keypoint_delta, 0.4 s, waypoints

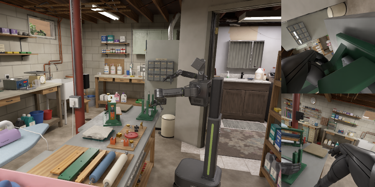R 327 342 2360, -36 84 -40, -92 -26 29, 81, tips 13 -10 103, 18 89 104, 3 90 105, -11 90 102, -24 88 86. L 135 593 2192, -88 41 26, -30 -3 -95, 37, tips 13 -15 105, 17 -65 105, 3 -63 105, -11 -60 102, -23 -63 92. Base. Camera 667, 0 20 98, 100 -2 0

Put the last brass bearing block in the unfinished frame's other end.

R500500500 L500494500498499496501500505t500501500i500500500m500498500r500495500l500496500 B500500500
